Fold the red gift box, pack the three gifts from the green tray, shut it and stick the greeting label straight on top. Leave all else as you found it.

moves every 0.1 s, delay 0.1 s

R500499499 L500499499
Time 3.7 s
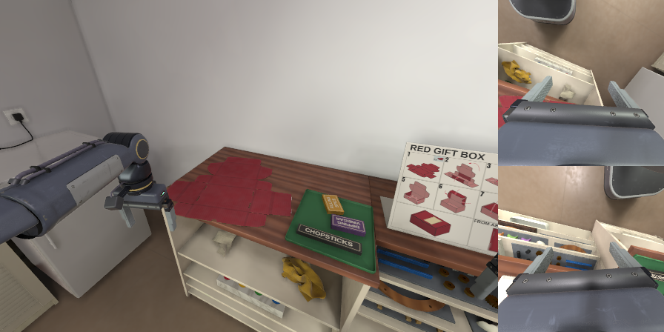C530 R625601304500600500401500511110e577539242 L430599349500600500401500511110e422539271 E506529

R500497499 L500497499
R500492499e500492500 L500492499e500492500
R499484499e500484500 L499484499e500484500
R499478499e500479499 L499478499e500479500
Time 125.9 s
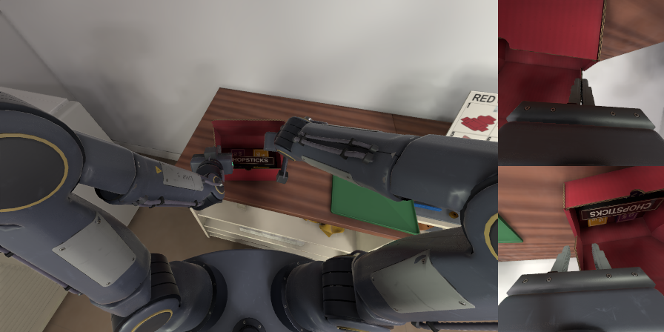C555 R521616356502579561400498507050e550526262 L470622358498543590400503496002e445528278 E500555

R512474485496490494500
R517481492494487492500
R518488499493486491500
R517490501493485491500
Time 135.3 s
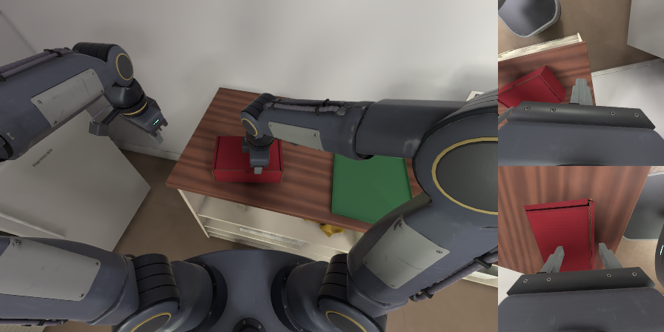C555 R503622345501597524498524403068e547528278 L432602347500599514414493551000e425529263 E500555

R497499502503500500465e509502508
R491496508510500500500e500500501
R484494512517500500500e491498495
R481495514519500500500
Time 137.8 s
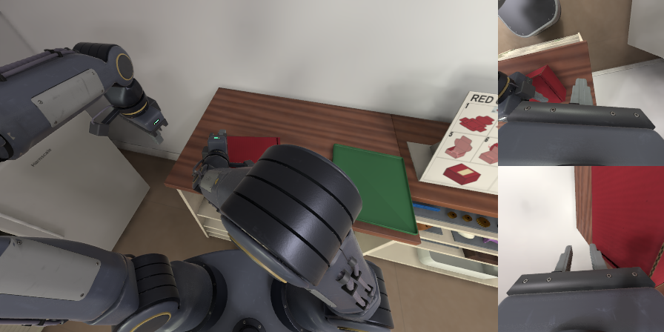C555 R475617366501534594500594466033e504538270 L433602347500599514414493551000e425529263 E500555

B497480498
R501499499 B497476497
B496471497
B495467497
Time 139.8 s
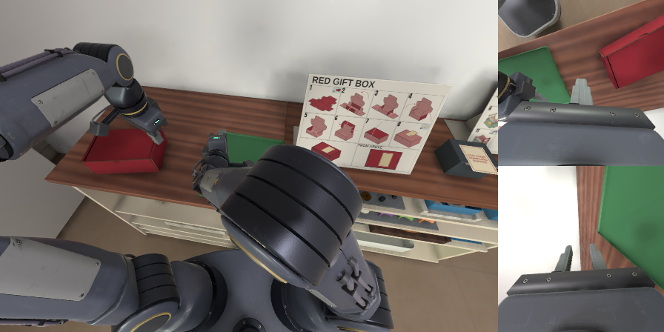C555 R475617366501534594500594466033e505538270 L433602347501599514414493551000e425529263 E500555

B489424491
B489423492
B488423492
B488422492
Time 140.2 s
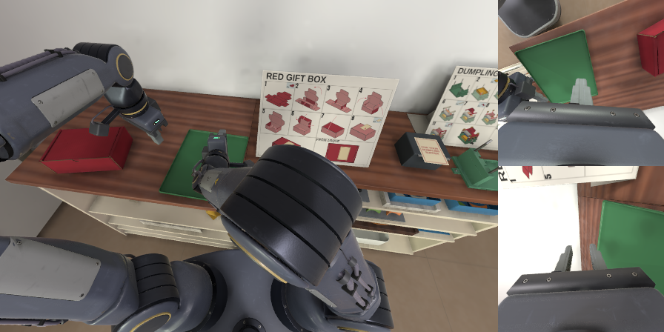C555 R475617366501534594500594466033e505538269 L433602347500599514414493551000e425529263 E500555

B489424491
B489423491
B489425491
B489427492
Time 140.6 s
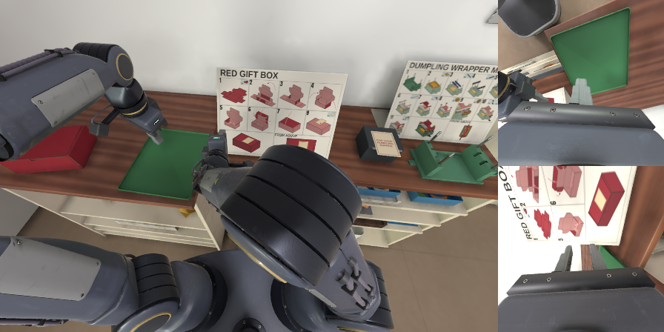C555 R475617366501534594500594466033e504538270 L432602347500599514414493551000e424529263 E500555

B489426492
B489428492
B490428492
B490432492
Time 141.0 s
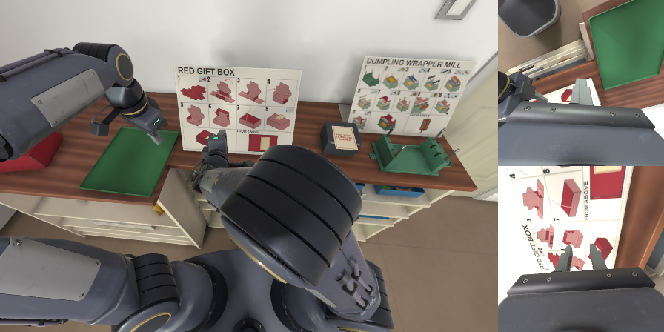C555 R475617366501534594500594466033e504538270 L432602347500599514414493551000e424529263 E500555

B490432493
B490435493
B491437493
B491439493
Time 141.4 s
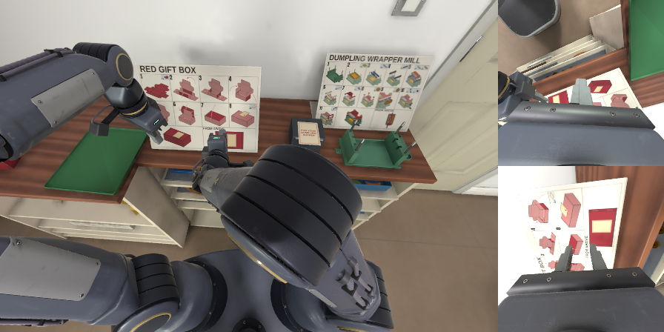C555 R475617366501534594500594466033e505538270 L433602347500599514414493551000e425529263 E500555

B492444494
B492446494
B493448494
B493452494
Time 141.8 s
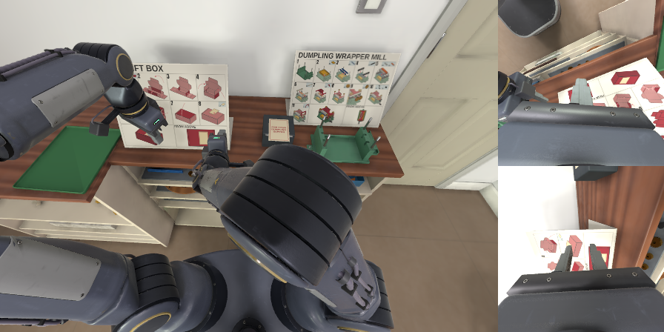C555 R475617366501534594500594466033e504538270 L432602348500599514414493551000e425529263 E500555

B494455495
B494458496
B495462496
B495467496
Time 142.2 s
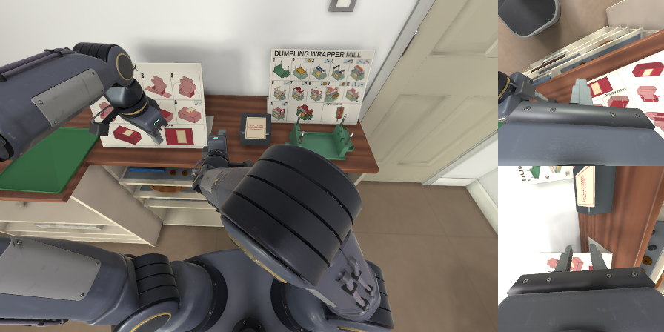C555 R475617366501534594500594466033e504538270 L432602348500599514414493551000e425529263 E500555

B496471496
B496474497
B497479498
B497483498
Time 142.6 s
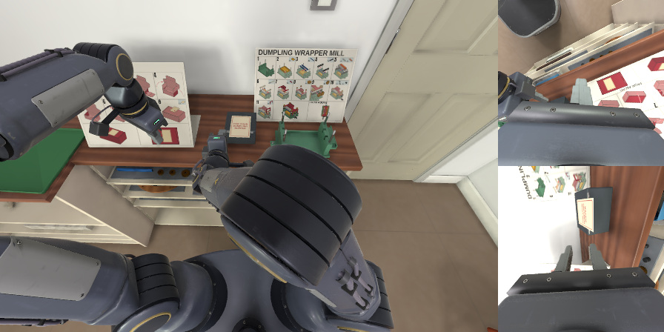C555 R475617366501534594500594466033e503538270 L432602347500599514414493551000e423529263 E500555

B498487499
B499492499
B500496500
hold
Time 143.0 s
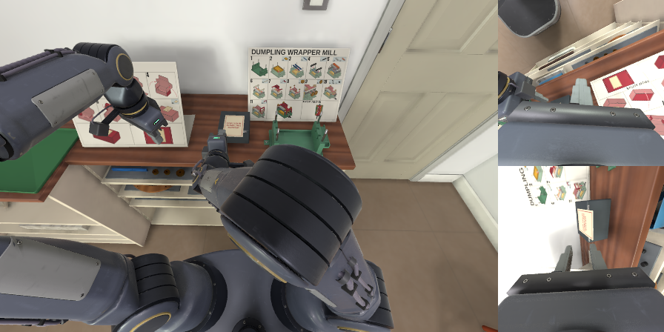C555 R475617366501534594500594466033e504538270 L432602348500599514414493551000e424529263 E500555

hold
hold
hold
R510513505500502500500
R518525513500503501500
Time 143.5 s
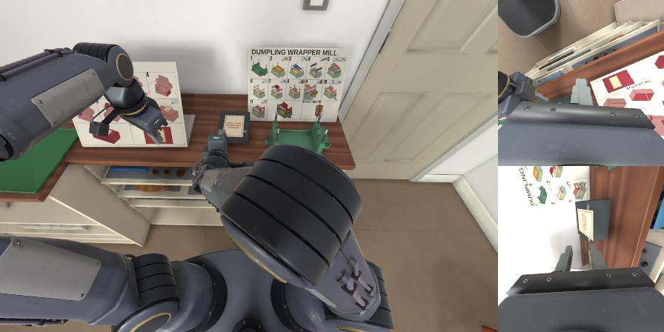C555 R475617366501534594500594466033e505538270 L433602347500599514414493551000e425529263 E500555

R517527523
R510519530500501500500
R506511530500501500500
R503506523
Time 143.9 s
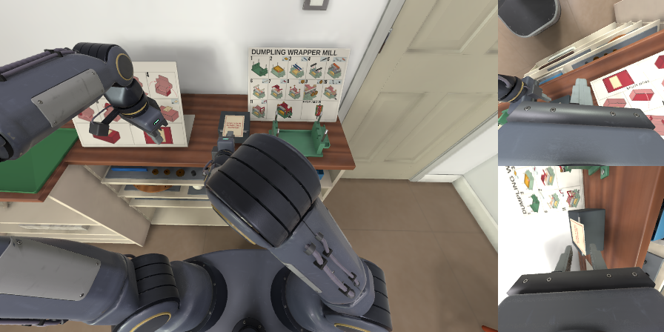C555 R480627376504534594499594466033e499544279 L432602347500599514414493551000e425529263 E500555

R502503513
hold
hold
R500499498500500500467
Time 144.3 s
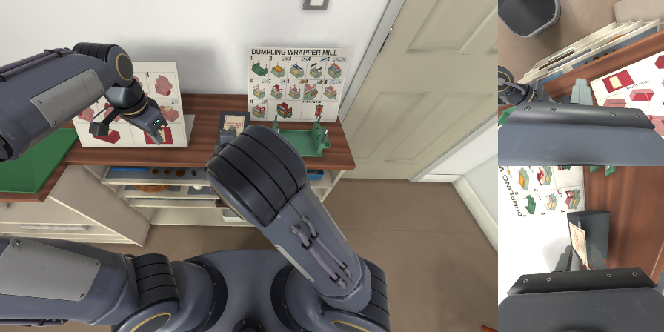C555 R481629382504534594499594466033e498547284 L433602347500599514414493551000e425529263 E500555

hold
hold
hold
hold
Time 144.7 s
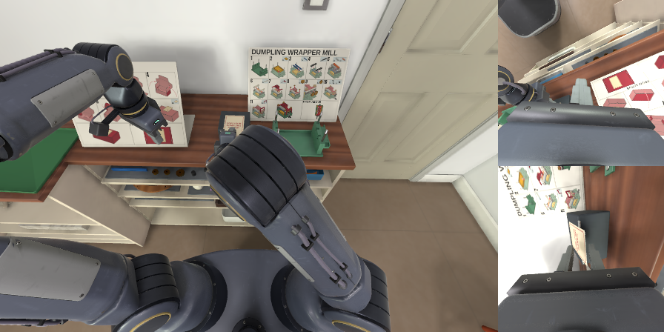C555 R481629382504534594499594466021e498547284 L433602347500599514414493551000e425529263 E500555

hold
R501500499
R501490501e504495495
R501479503e509490492
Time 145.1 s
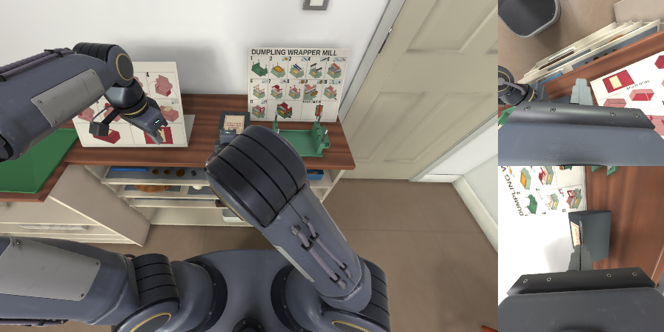C555 R481628383504534594499594467000e498546284 L433602347500599514414493551000e425529263 E500555

R501471505e513488491
R502470505e514488492
R501474497e512488489
R500479488
